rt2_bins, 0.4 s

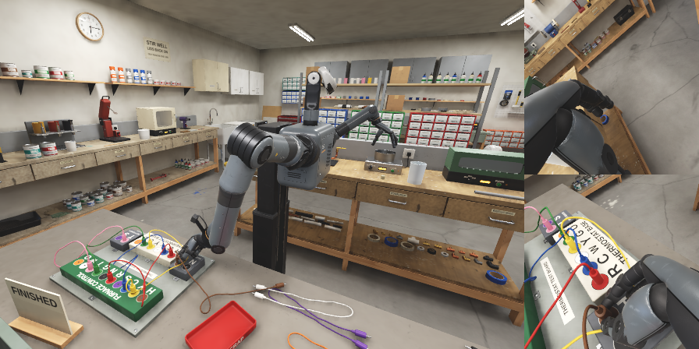R -241 -495 66, -37 -66 -65, -65 69 -33, 0, tips 14 35 122, 25 58 125, 6 45 63, -14 43 56. L 333 636 359, 0 0 -100, -100 0 0, 96, tips 17 13 122, 29 -106 123, 6 -107 125, -18 -107 121. Base. Camera 351 -993 634, -44 84 -32, 88 47 2

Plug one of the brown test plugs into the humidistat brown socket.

0 128 128 127 128 128 128 244 127 123 129 128 134 129 128 128 128 128 128 128 128 128 128 128 128 128 0 128 128 128 128 128 128 128 128 128 128 128 128 128 128 128
